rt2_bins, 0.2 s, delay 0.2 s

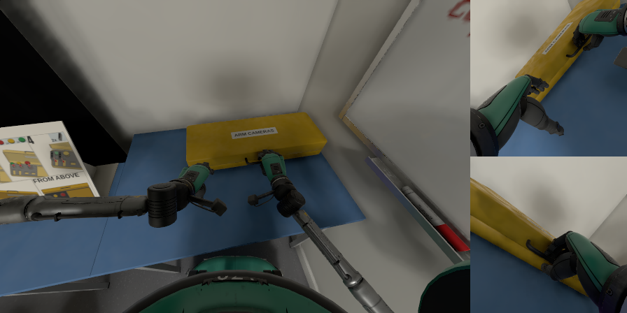R 493 -105 809, 65 11 -75, 74 13 66, 13, tips 15 33 124, 21 61 124, 4 60 124, -13 63 122, -27 64 109. L 360 95 853, 14 -3 -99, -97 19 -14, 95, tips 15 8 124, 21 -102 125, 4 -101 126, -13 -100 122, -28 -101 104. Base. Head 0 46. Camera 123 0 1314, 62 0 -78, 0 -100 0

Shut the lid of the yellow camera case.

0 125 129 135 128 132 125 210 128 128 128 128 128 129 128 129 128 128 128 128 127 127 128 128 128 128 128 128 128 0 128 128 128 128 128 128 128 128 128 128 128 128 128 128 128 128 128 128 128 128
